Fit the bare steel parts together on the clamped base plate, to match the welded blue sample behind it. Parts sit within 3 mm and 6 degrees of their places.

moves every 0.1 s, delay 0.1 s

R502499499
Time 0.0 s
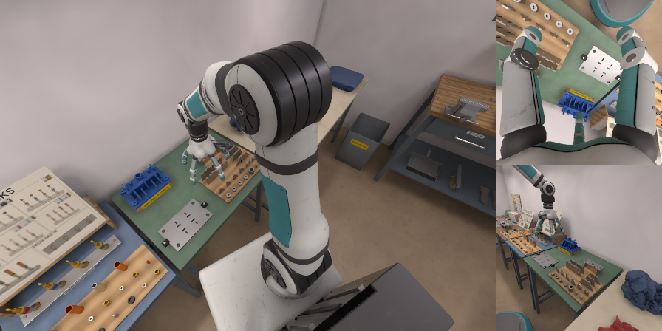C552 R460651374500600500412500452158t500410647i585472647m553573647r447573647l415472647e510532305

Ri502499499l498499499
Ri510497495l490497495
Ri519494489l481494489
Ri518494489l482494489
R501499500i516495489l484495489
Ri512496491l488496491
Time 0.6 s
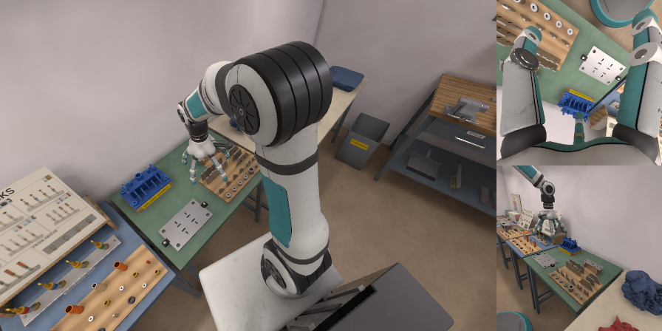C552 R460651373500600500412500452158t500410647i603466637m553573647r447573647l397466637e510532305

hold
hold
hold
R502498499t500504500m498497500r502497500
R502496499t500507500m496494500r504494500
Rt500510500m494492500r506492500
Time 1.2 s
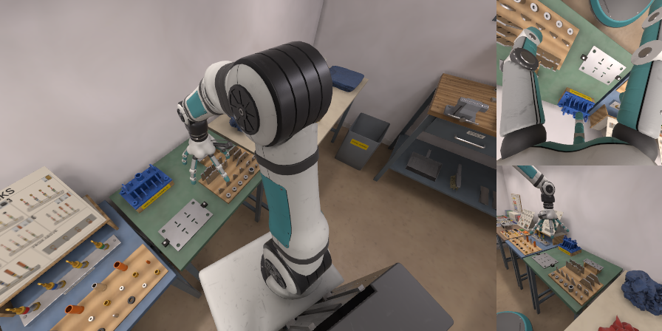C552 R460651373500600500412500452158t500413647i613463629m551571647r449571647l387463629e510532305

Rt500510500m494492500r506492500
Rt500509500m494492500r506492500
Rt500507500m494492500r506492500
Rt500505500m494491500r506491500
Rt500505500m494491500r506491500
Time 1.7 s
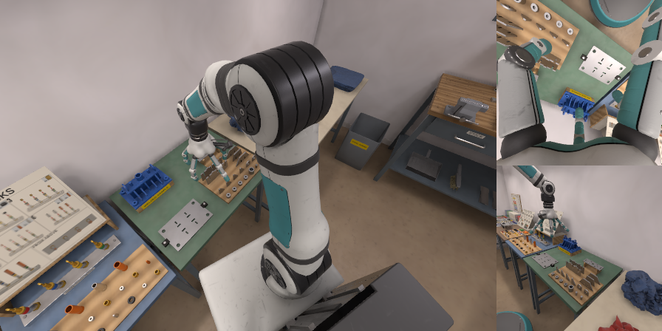C552 R460650373500600500412500452128t500427647i613463629m542558647r458558647l387463629e510532304

R502499499t500506500m494491500r506491500
R503498499t500507500m493491500r507491500
Rt500508500m493491500r507491500
Rt500508500m493491500r507491500
Rt500508500m493491500r507491500
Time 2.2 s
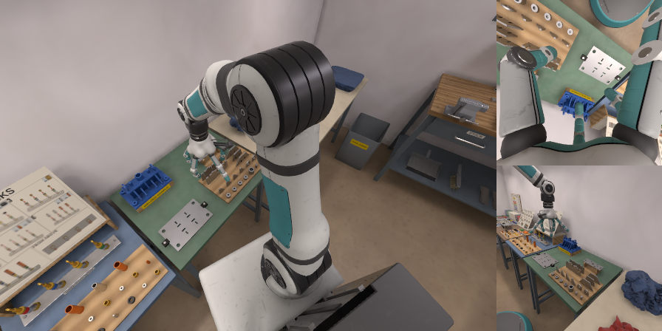C552 R461650373500600500412500452099t500437647i613463629m532544647r468544647l387463629e511532304

Rt500508500m493491500r507491500
Rt500509500m493490500r507490500
Rt500510500m493490500r507490500
Rt500510500m493490500r507490500
Rt500511500m493491500r507491500 B500498502
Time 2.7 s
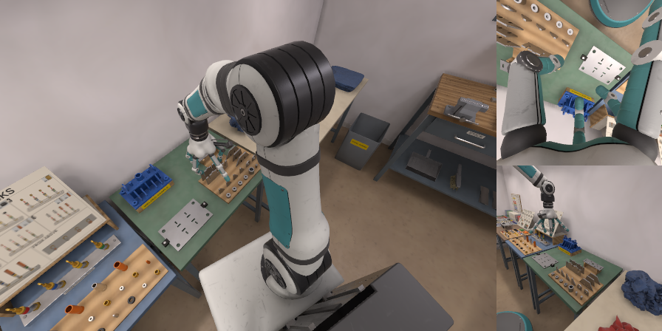C552 R461650373500600500412500452066t500451647i613463629m522530647r478530647l387463629e511532304

Rt500511499m496495499r504495499 B503491510
Rt500511499m496495499r504495499 B507479523
Rt500511500m497496500r503496500 B512466536
Rt500511500m498497500r502497500 B516456548
Rt500503499i499500501m498496499r502496499l501500501 B519448557
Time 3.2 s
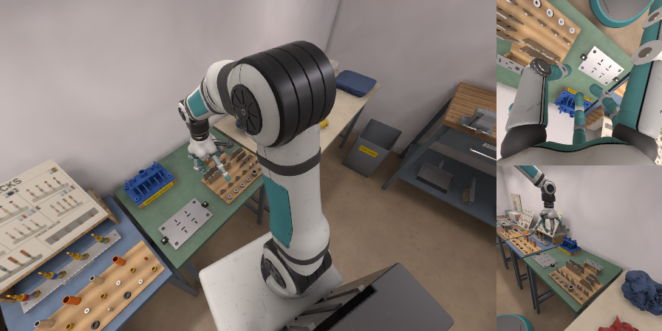C551 R462650374500600500412500452040t500469647i613463629m515522647r485522647l387463629e511532304

Rt500501500i500500499m500499500r500499500l500500499 B521443563
Rt500502500 B522442565
Rt500505499i499500500m498497499r502497499l501500500 B521445562
Rt500500501i502500498m500501500r500501500l498500498 B519450556
Rt500501500m500501500r500501500 B516457547
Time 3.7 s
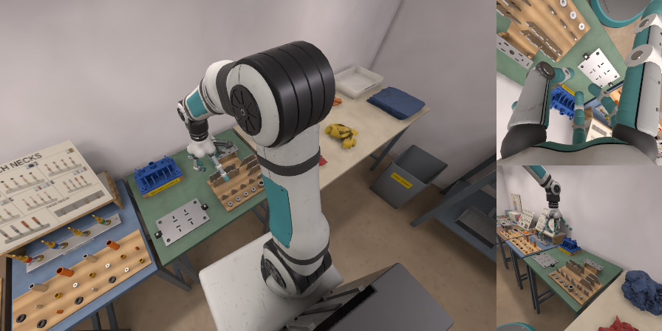C552 R460650373500600500412500452032t500475646i609464633m514519646r486519646l391464633e509532302

Rt500501501i502499498l498499498 B511468536
Ri502499498l498499498 B506481522
hold
Ri504499496l496499496
hold
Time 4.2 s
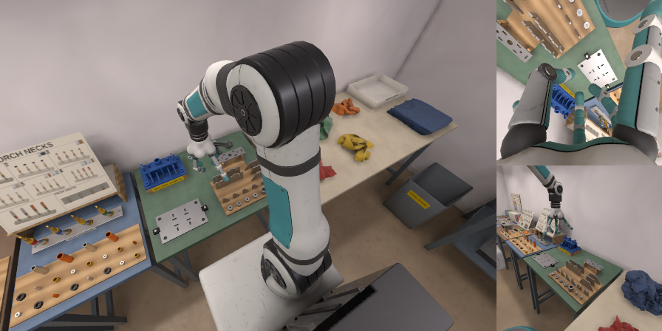C552 R460650373500600500412500452034t500475647i608465633m514520647r486520647l392465633e510532304

Ri503499498l497499498
hold
Ri504499496l496499496
hold
hold
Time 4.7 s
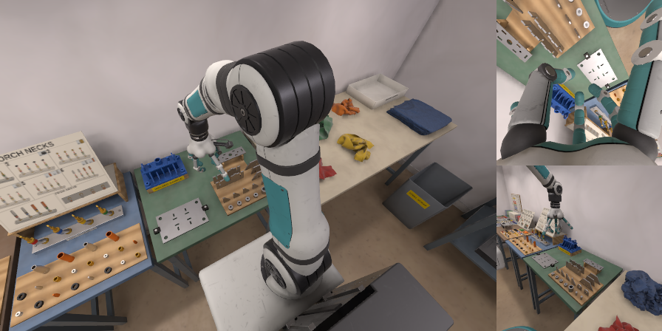C552 R461650373500600500412500452034t500475647i611464630m514520647r486520647l389464630e510532304

R502502499500502500500
R504505498500505500500
R506510497500510500500
R508515497500514500500
R509518496500517500500
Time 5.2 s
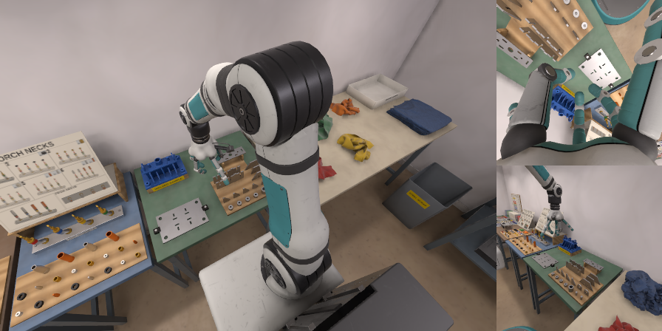C552 R462654373500600500408500462034t500475647i613464629m514520647r486520647l387464629e510532305

R509520496500518500500
R509520496501519501500
R510521496500519501500
R510520495500519500500
R510520495500518500500
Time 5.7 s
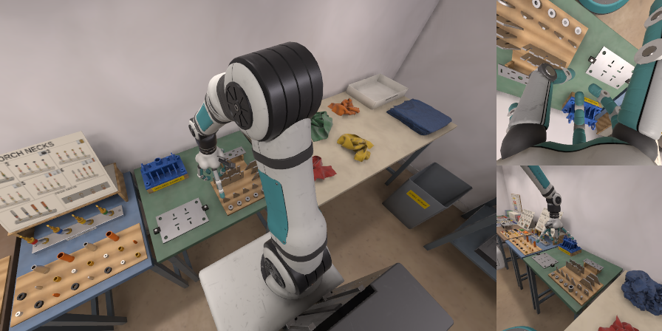C552 R466665371500600500400500495034t500475647i613464629m514520647r486520647l387464629e509533308

R509520496500518500500
R509521496500519500500
R509521496501519500500
R510521495501518500500
R510520495500518500500
